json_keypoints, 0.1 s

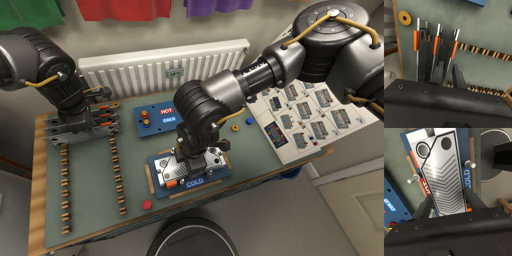R 419 -34 82, 0 0 -100, -100 2 0, 75. L 614 228 94, -1 0 -100, -100 1 1, 22. Base. Camera 267 73 638, 42 -25 -87, -32 -94 12
{"right": {"points": [419.3, -34.1, 202.0, 466.9, -34.7, 81.9, 371.7, -33.2, 82.0]}, "left": {"points": [614.6, 228.0, 213.7, 592.9, 228.1, 93.8, 635.0, 227.9, 93.6]}, "base": [0.0, 0.0, 0.000]}

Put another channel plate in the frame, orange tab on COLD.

{"right": {"points": [418.1, -34.3, 191.8, 461.6, -34.8, 71.9, 375.3, -33.4, 71.7]}, "left": {"points": [613.4, 227.6, 207.2, 591.9, 227.8, 87.3, 634.1, 227.6, 87.1]}, "base": [0.1, 0.0, 0.000]}
